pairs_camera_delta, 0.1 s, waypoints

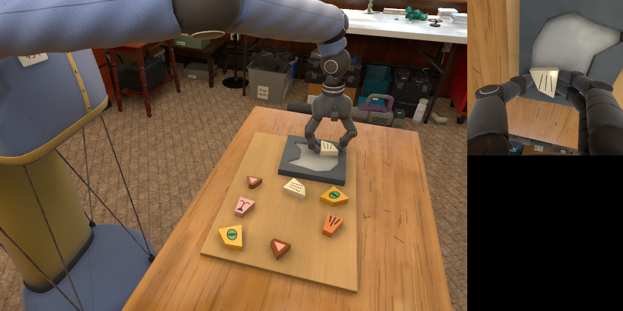R 293 -31 1022, 9 82 57, -98 -4 22, 44, tips 0 -34 176, 15 33 178, -15 32 178. Base. Camera 1393, 0 -81 -58

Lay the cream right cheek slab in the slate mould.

position x=+0 y=-2 z=-1 rotation rx=-0.3 ry=-0.2 rz=+0.4 grip=+2 thumb thumb_x=+0 thumb_y=-1 thumb_z=+0 index index_x=+0 index_y=+0 index_z=-1 middle middle_x=+0 middle_y=+2 middle_z=+0 | base forward=+0 left=+1 turn_left=+0.0
